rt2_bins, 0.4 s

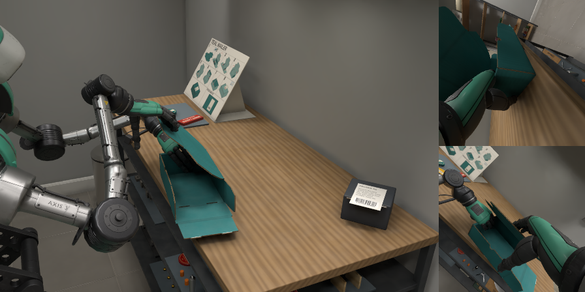R 500 18 978, 25 7 -97, 93 27 26, 96, tips 15 -8 124, 22 107 124, 4 103 126, -13 102 121, -28 102 104. L 632 136 798, 53 -23 -82, 10 97 -21, 6, tips 15 -45 123, 21 -64 124, 4 -67 124, -12 -69 122, -27 -71 110. Base. Camera 216 -1054 1452, 37 83 -42, 91 -40 1

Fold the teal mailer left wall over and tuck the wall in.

0 128 128 128 128 128 128 0 128 128 128 127 122 131 128 128 128 128 128 128 128 128 128 131 129 151 127 139 130 255 128 128 128 128 129 128 128 128 128 128 128 128 128 127 128 128 128 128
